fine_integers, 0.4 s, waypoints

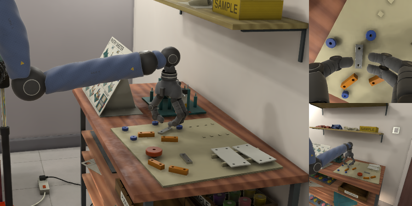R 594 -667 802, 0 0 -100, -7 -100 0, 31, tips 0 -27 159, 15 26 160, -15 26 160. Base. Camera -1007 -1558 1464, 82 49 -30, 52 -85 4
59392,-66664,80220,-31388,1078,26,3060,0,-2738,15856,1517,2566,15953,-1517,2579,15992,0,0,0

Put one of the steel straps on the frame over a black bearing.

59061,-66462,78947,-31390,1090,34,2998,0,-2715,15843,1517,2596,15966,-1517,2590,15983,5,1,4
